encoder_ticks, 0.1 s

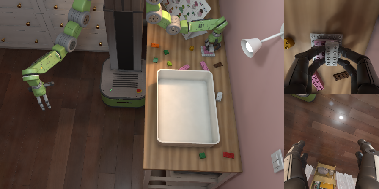R joints 25 36 21 52 127 139 81, 587 -438 157, 0 0 -100, 94 35 0, 126, tips 18 -74 147, 18 74 147, -18 74 147, -18 -74 147. L joints 91 2 37 63 135 126 -44, 70 643 47, -1 1 -100, -3 100 1, 25, tips 19 21 145, 18 -20 146, -18 -21 146, -18 20 146. Torso joints 722. Base. Camera 1351 134 1648, -48 1 -88, -3 100 3
2336,2452,2285,2639,3496,3625,2974,126,18,-74,147,18,74,147,-18,74,147,-18,-74,147,3087,2071,2467,2760,3586,3484,1548,25,19,21,145,18,-20,146,-18,-21,146,-18,20,146,722,0,0,2048

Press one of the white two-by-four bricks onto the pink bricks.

2334,2450,2290,2640,3490,3630,2972,126,18,-74,147,18,74,147,-18,74,147,-18,-74,147,3088,2082,2440,2749,3607,3449,1568,10,19,-4,134,18,15,126,-18,17,126,-18,-17,126,721,0,0,2048
